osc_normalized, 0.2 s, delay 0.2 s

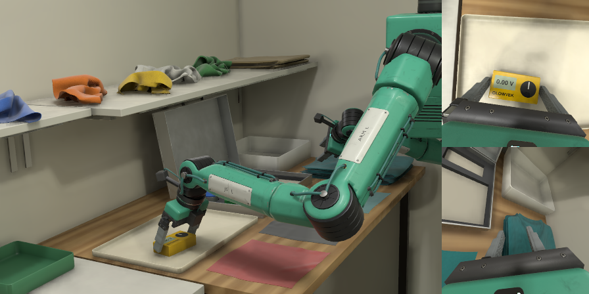R 409 -343 107, 59 -55 -59, 1 -73 69, 49. L 632 359 29, 42 -14 -90, -32 -95 0, 110. Base. Camera -29 1687 585, 36 -91 -21, -93 -36 -4

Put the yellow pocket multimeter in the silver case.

[0.000, 0.000, 0.000, 0.000, 0.000, 0.000, 0.11, 0.004, 0.000, 0.002, -0.011, -0.007, 0.000, -0.87, 0.000, 0.000, 0.000]
